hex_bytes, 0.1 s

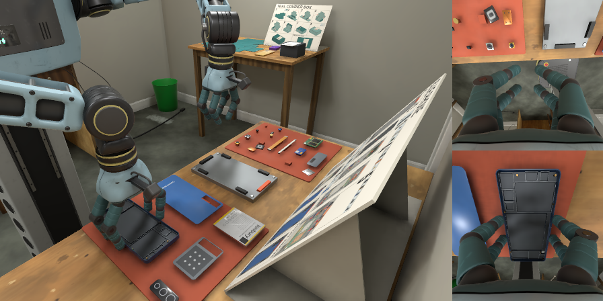R -175 379 379, 0 100 0, -62 0 -78, 72, tips 19 -43 131, 19 45 131, -19 45 131, -19 -43 131. L -25 305 694, -6 100 6, -68 0 -73, 21, tips 19 18 131, 19 -18 131, -19 -18 131, -19 18 131. Base. Camera 405, -1 51 86, 100 2 0

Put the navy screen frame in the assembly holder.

8008007D9800800800809800800800800800800800800800800800800800800800800800800D06800800800800800800800800800800800800800800800
